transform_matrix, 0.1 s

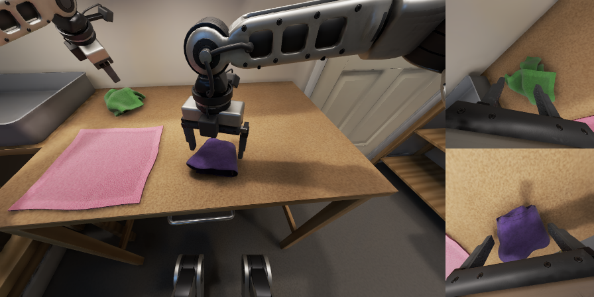R 366 16 158, 0 -1 -100, -23 -97 1, 110. L 640 374 239, 49 17 -85, -60 -65 -48, 59. Base. Head 0 47. Camera 120 0 422, 68 0 -73, 0 -100 0
right matrix: 0.972 -0.233 0.001 0.366 -0.233 -0.972 -0.010 0.016 0.004 0.010 -1.000 0.158; gripper: 0.110
left matrix: 0.633 -0.596 0.493 0.640 -0.743 -0.646 0.174 0.374 0.215 -0.477 -0.852 0.239; gripper: 0.059
base: 0.000 0.000 0.000
head: 0.000 0.820

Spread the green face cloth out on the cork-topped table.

right matrix: 0.973 -0.232 0.003 0.366 -0.232 -0.973 -0.010 0.015 0.005 0.009 -1.000 0.129; gripper: 0.080
left matrix: 0.825 -0.431 0.366 0.638 -0.519 -0.833 0.190 0.352 0.223 -0.347 -0.911 0.223; gripper: 0.063
